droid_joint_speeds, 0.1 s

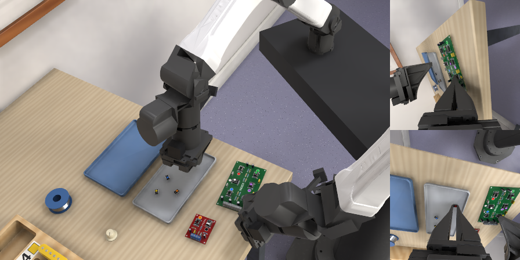R joints 22 47 71 53 87 -17, 481 -131 32, 13 11 -99, -64 77 0, 9. L joints 27 35 124 -28 64 64, 424 -5 16, 41 -70 -59, -22 55 -80, 0. Camera 636 405 771, -19 -63 -76, -92 39 -10

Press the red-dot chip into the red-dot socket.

[0.10, -0.19, 0.17, 0.01, 0.22, 1.32, 1.00, 0.00, 0.00, 0.00, 0.00, 0.00, 0.00, 1.00]
